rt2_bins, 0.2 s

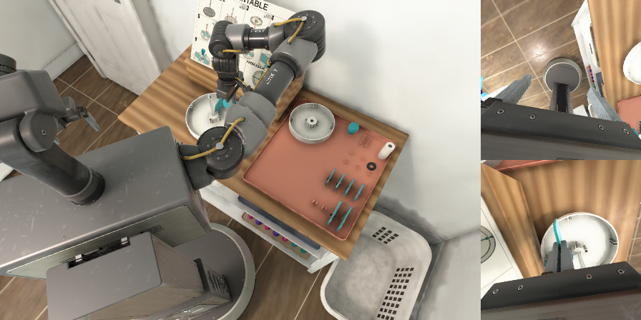R 423 -390 144, 0 -1 -100, -63 78 -1, 3. L 371 110 312, 0 0 -100, 0 -100 0, 110. Base. Camera -242 -226 1003, 44 -11 -89, -35 -93 -6

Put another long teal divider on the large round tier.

0 120 145 120 127 128 137 255 128 128 128 128 128 128 0 128 128 128
